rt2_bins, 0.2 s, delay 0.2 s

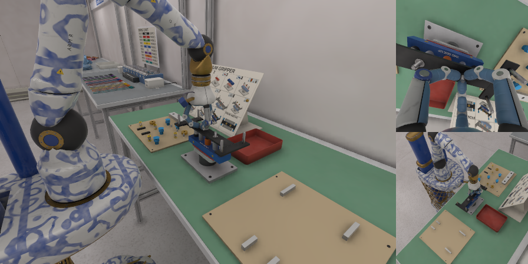R 448 -27 977, 1 1 -100, 17 98 1, 10, tips 0 -12 132, 11 7 133, -12 7 133. Base. Camera 92 -544 1269, 49 75 -44, 83 -56 -1

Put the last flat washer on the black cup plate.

0 128 129 129 128 128 128 255 128 128 128 128 128 128 128 128 128 128 128 128
